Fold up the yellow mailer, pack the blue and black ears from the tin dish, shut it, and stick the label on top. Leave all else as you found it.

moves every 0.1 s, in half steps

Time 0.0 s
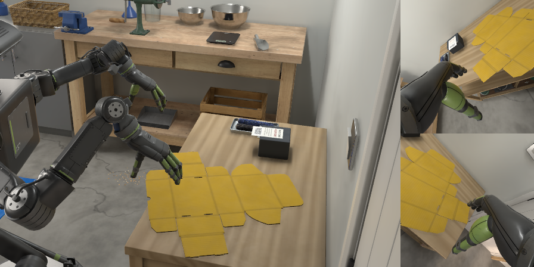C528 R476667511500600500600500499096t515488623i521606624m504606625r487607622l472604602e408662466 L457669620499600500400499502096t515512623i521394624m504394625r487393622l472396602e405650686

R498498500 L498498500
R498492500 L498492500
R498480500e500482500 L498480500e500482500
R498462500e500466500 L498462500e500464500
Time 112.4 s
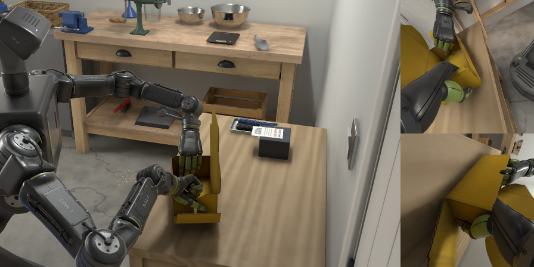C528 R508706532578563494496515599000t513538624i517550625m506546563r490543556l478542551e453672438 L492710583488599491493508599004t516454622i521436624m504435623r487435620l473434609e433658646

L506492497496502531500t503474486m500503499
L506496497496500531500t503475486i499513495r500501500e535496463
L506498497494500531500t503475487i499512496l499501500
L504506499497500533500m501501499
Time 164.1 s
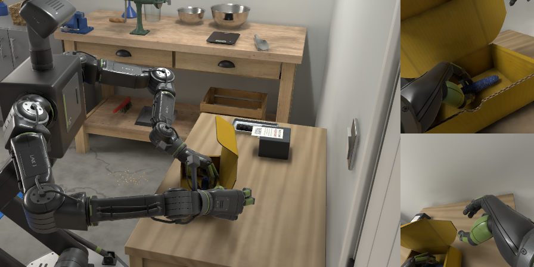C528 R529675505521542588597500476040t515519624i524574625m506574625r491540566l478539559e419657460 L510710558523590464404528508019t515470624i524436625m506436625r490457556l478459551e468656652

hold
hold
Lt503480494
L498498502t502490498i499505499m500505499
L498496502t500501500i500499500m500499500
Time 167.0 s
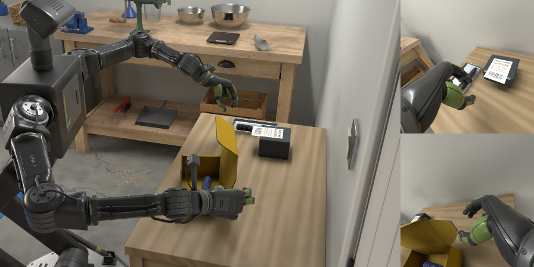C528 R529675506521542588597500476040t515519624i524574625m506574625r491540566l478539559e419657460 L535678649532592477426510434030t515475625i523431626m506431626r490460566l479461560e444636699

L591512582493446509500
L583526583494446511500
L564554582496446511500e550516440
L543572575495448509500e544522443
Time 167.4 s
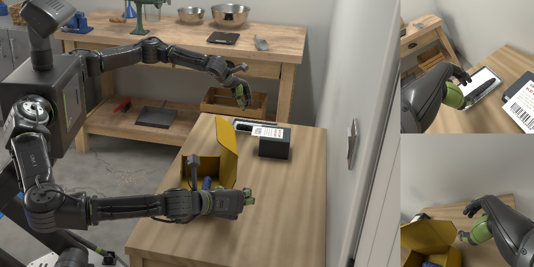C528 R529675506521542588597500476040t515519624i524574625m506574625r491540566l478539559e419657460 L551686666532594486457501410030t515475625i523431626m506431626r490460566l479461560e455638687

L521552545497466505500e527520464
L504520516
hold
hold
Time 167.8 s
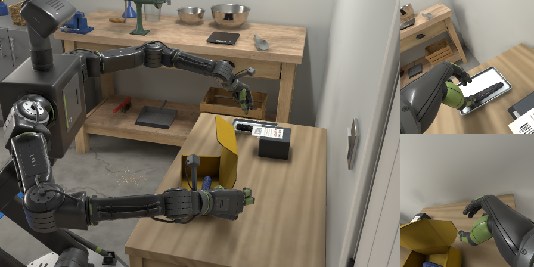C528 R529675506521542588597500476040t515519624i524574625m506574625r491540566l478539559e419657460 L553691670532594488466499406030t515475625i523431626m506431626r490460566l479461560e458640683

L498498500
hold
L500500500
hold
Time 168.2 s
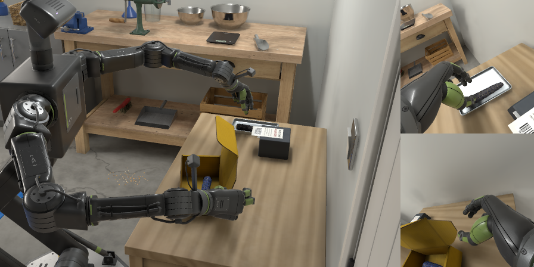C528 R529675506521542588597500476040t515519624i524574625m506574625r491540566l478539559e419657460 L553691670532594488466500406030t515475625i523431626m506431626r490460566l479461560e458640683

hold
L498498500
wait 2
L510534499
L524570497500498500500
L527580494
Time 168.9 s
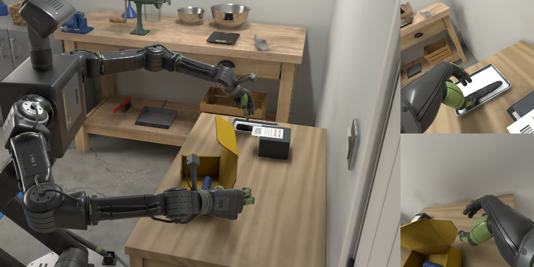C528 R529675506521542588597500476040t515519624i524574625m506574625r491540566l478539559e419657460 L555698670532594488467500406030t515475625i523431626m506431626r490460566l479461560e460644679

L523566495
L516548496
L510534497
L504516497
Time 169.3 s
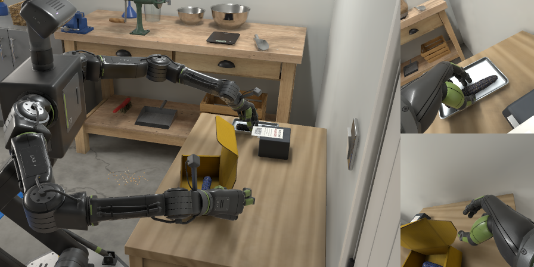C528 R529675506521542588597500476040t515519624i524574625m506574625r491540566l478539559e419657460 L560710669532594489467500406028t515474625i523431626m506431626r490460566l479461560e463650672

Lt500501500
L498504498
Lt500502500
Lt500495500i500505500m500505500
hold
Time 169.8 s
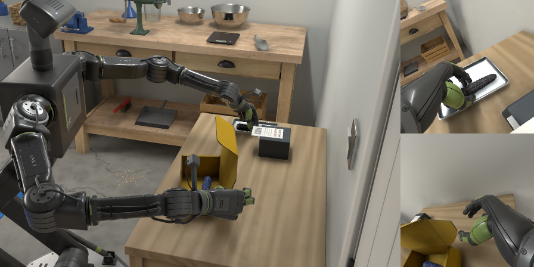C528 R529675506521542588597500476040t515519624i524574625m506574625r491540566l478539559e419657460 L560710669532594489467500406027t515474624i523432626m506432625r490460566l479461560e463651672

Li500506500
Lt500501500i500501500m500504501
Lt500495499i500503499m500501500
Lt501487496i499506498m500504498r500500498l500499498
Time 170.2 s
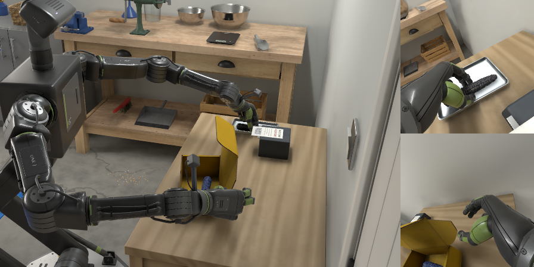C528 R529675506521542588597500476040t515519624i524574625m506574625r491540566l478539559e419657460 L560710669532594489467500406022t515472625i524435626m506436626r490460566l479461560e463651672

Lt502479494i499510497m499507497r500500497l501500497
Lt503479493i499510497m499509497l501499497
L496500501i499511497r500500497l501499497
L496488501t503481494m500509497r500500497
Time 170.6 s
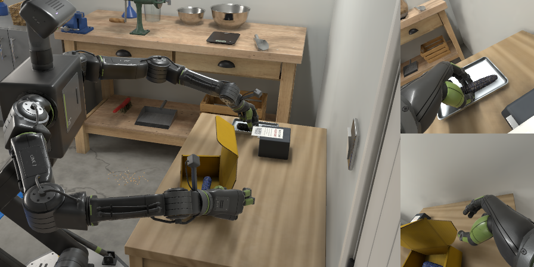C528 R529675506521542588597500476040t515519624i524574625m506574625r491540566l478539559e419657460 L560710668532594489467500406019t515469624i524435626m506435625r490460563l479460556e463651672

L496468501r500500497l500500498
L498432500t502484495i498510497m500508497r500500497l500500498e501462508
L496410501t502487496i498508498m499506498l500500498
L496432501t503485495i498509497m499507497r500499497l500499498
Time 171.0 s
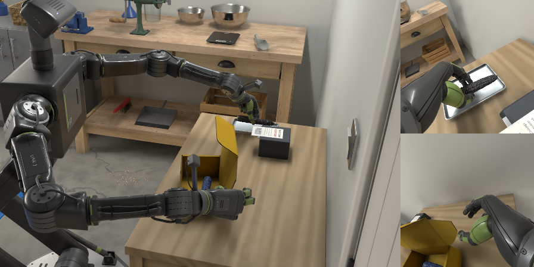C528 R529675506521542588597500476040t515519624i524574625m506574625r491540566l478539559e419657460 L560699668532594489467500406019t515470624i524435626m506435625r490460559l479460553e463644674

Lt503483495i499510497m499508497l500499498
Lt503481494i499511497m500509497
Lr499499499l500499499
L494492501500504500500
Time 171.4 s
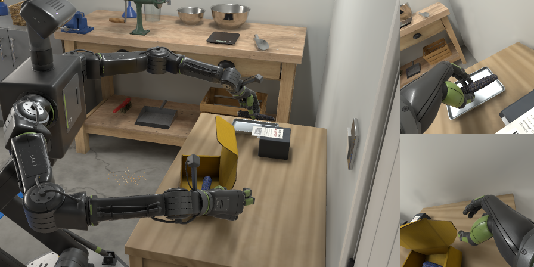C528 R529675506521542588597500476040t515519624i524574625m506574625r491540566l478539559e419657460 L560696668532594489467500406019t515470624i524436626m506436625r490459557l478459551e463643674

L466460489497520505500r500499499
L436428475493538509500
L415428458492548511500
L408448441492552513500e451474564
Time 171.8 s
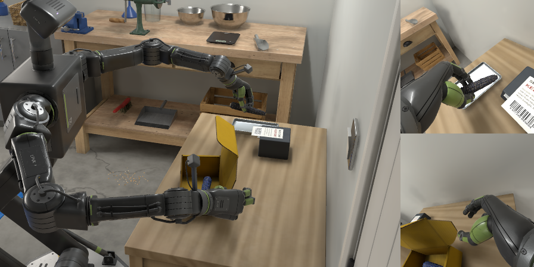C528 R529674506521542588597500477040t515519624i524574625m506574625r491540566l478539559e419657460 L549685663523595479446494416019t515470624i524436626m507436625r490458556l478458551e455638687

L410472426492552513500e460480546
L413488418492552513500
L413498414492552515500
L414496411490550514500
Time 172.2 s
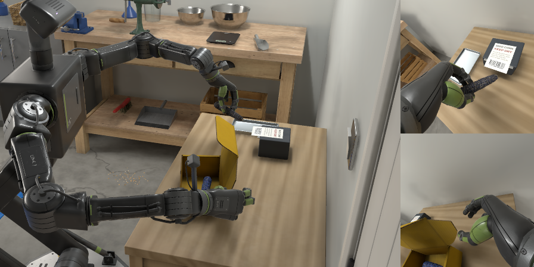C528 R529675506521542588597500476040t515519624i524574625m506574625r491540566l478539559e419657460 L529682646504595468420484442019t515470624i524436626m507436625r490458556l478458551e448636696

L412496412490550514500
L412498412492550513500
L413498414492550513500
L414498411492550513500e507496493
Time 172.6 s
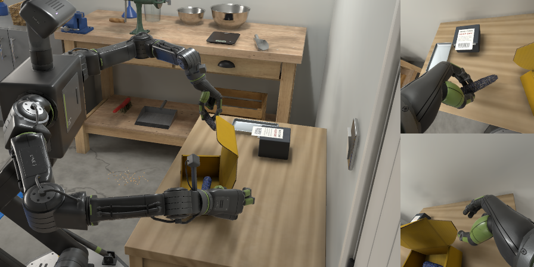C528 R529675506521542588597500476040t515519624i524574625m506574625r491540566l478539559e419657460 L510681627484592465407474474019t515470624i524436626m507436625r490458556l478458551e446637697

L420498407492550513500
L429498401492548513500
L452500390494532511500
L479502382497514505500
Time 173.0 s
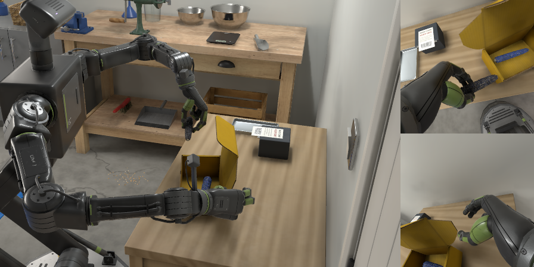C528 R529675506521542588597500476040t515519624i524574625m506574625r491540566l478539559e419657460 L495681606465588469407465506019t515470624i524436626m507436625r490458556l478458551e452637690

L498502379498504500500e562494412
L508504378e558492401
L515502379e551494395
L513506381t504481494m499509496r499499499e544500388
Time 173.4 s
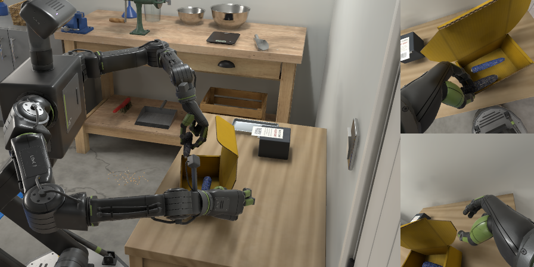C528 R529675506521542588597500476040t515519624i524574625m506574625r491540566l478539559e419658460 L496683579464588469407464508019t515470624i524436626m507436625r490458556l478458551e465636669

L514516387e534504390
L514540399
L513572437
L513600476
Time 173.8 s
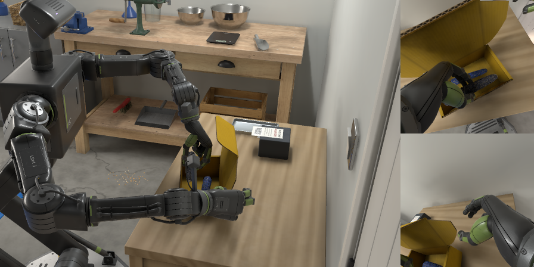C528 R529675505521542588597500476040t515519624i524574625m506574625r491540566l478539559e419657460 L499691558464588469407464508019t516470624i524435626m506436625r490457556l478458551e470640650

L508594501
L501570506
L499544504
L498528502e499508496
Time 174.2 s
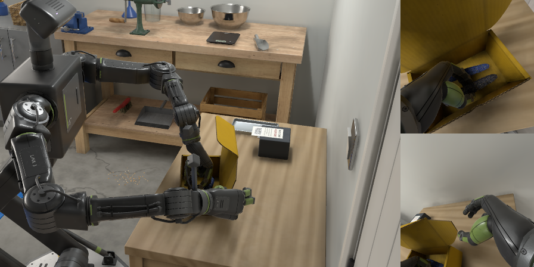C528 R529675506521542588597500476040t515519624i524574625m506574625r491540566l478539559e419657460 L500707558464588469407465508019t516470624i524435626m506437625r490457556l478458551e470649648

Le500500498
hold
hold
L498504502t501485496i498508498m500506498
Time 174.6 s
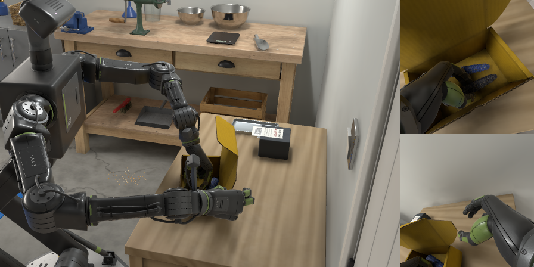C528 R529675506521542588597500476040t515519624i524574625m506574625r491540566l478539559e419657460 L500709558465588469406466508019t516470624i524435626m506437625r490457556l478458551e470649648

Lt500495499i499503499m500502499
Lt500501500i500499500m500499500
Lt500503500i501497500m500497500
Lt500504500i501495500m500495500
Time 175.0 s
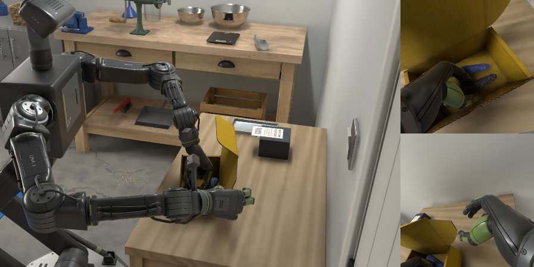C528 R529675506521542588597500476040t515519624i524574625m506574625r491540566l478539559e419657460 L500709558466588469406466507024t516473625i524433626m506436625r490457556l478458551e470649648

Li500496500
Lm500495500
L499502504m500495501
L499498504
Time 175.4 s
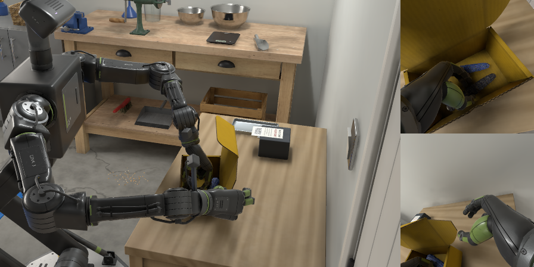C528 R529675505521542588597500476040t515519624i524574625m506574625r491540566l478539559e419657460 L500709558465588469406466508029t516476625i524430626m507433625r490457556l478458551e470649648

L497480505m499495501
L494456503m499496500
L496422503m499500500r500501502l500501501
L497402507m500502500r501503503l501502505
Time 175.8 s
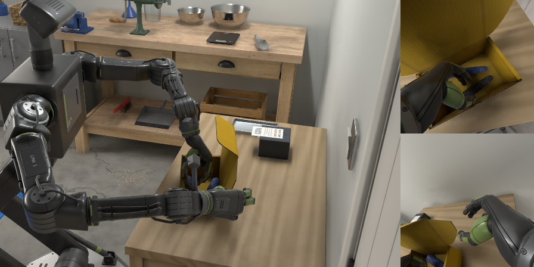C528 R529675506521542588597500476040t515519624i524574625m506574625r491540566l478539559e419657460 L500697558465588469407465507031t516476625i524430626m505430625r490458557l478459552e470645649

L490394526m501502500r500502506l500501503e497444523
L479402550498498500500i500501500r500501504l501502505e490448554
L476428582485492492500t499500500l501501504e476474599
L477456606474486486500r500500502e456506640
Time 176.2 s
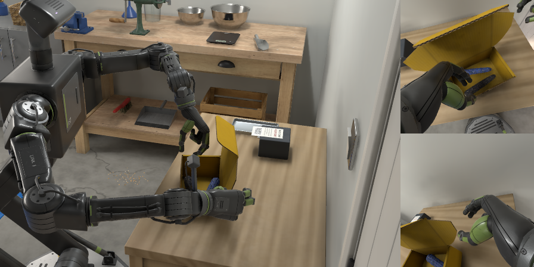C528 R529675505521542588597500476040t515519624i524574625m506574625r491540566l478539559e419657460 L497680570470587461405469506030t515476625i524431626m507431625r490460562l479461558e467635661

L479474618467482485500r500500502l500500502e437524649
L481478620467480483500r500500502l500500502e420524641
L483482618467480483500r500500502
L494482612467480483500r500500502
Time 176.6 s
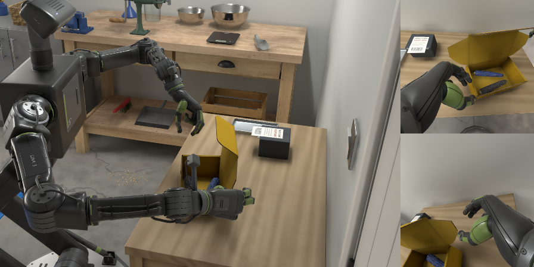C528 R529675506521542588597500476040t515519624i524574625m506574625r491540566l478539559e419657460 L494675594488577437402482497030t515476625i524431626m507431625r490460565l478461560e451640693

L532490594465480481500r500500502
L569498571463478479500
L596504549465478481500
L606506531467480483500e503530493
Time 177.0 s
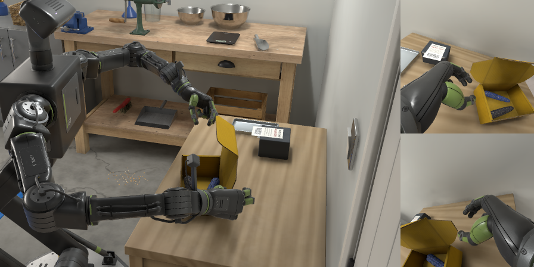C528 R529675506521542588597500476040t515519624i524574625m506574625r491540566l478539559e419657460 L511674607509558419401494485030t515476625i524431626m507431625r490460566l479461560e437648704

L608506523467480483500
L600506518471482482500
L563504513482488488500
hold
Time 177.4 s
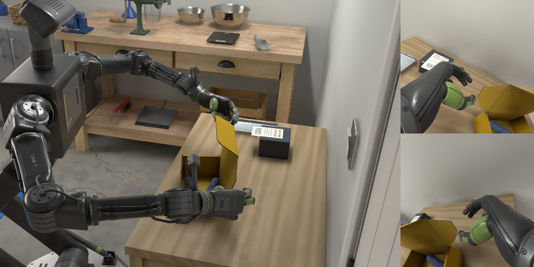C528 R529675506521542588597500476040t515519624i524574625m506574625r491540566l478539559e419657460 L529675610522543412403500476030t515476625i524431626m507431625r490460566l479461560e440656701

hold
hold
hold
L500498500
